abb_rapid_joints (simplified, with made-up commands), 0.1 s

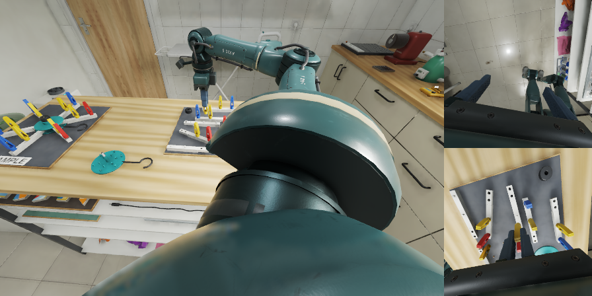R joints 78 88 -73 84 -91 95 -24, 379 -581 124, 1 0 -100, 34 -94 0, 11. L joints 126 85 -111 136 -77 99 -129, 292 319 165, 0 0 -100, 0 -100 0, 110. Torso joints 407. Base. Head -65 45. Camera 64 -74 458, 30 -64 -70, -90 -43 0
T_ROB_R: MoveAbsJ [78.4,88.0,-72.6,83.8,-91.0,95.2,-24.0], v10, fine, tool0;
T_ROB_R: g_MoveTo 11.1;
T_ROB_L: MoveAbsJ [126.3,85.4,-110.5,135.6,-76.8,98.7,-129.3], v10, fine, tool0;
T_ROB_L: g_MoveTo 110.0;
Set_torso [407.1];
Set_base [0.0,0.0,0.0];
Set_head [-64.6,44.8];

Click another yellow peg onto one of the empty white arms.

T_ROB_R: MoveAbsJ [76.1,87.0,-73.9,82.8,-91.2,91.3,-24.0], v200, fine, tool0;
T_ROB_R: g_MoveTo 0.1;
T_ROB_L: MoveAbsJ [126.3,85.5,-110.5,135.6,-76.8,98.7,-129.3], v10, fine, tool0;
Set_base [0.0,0.1,0.0];
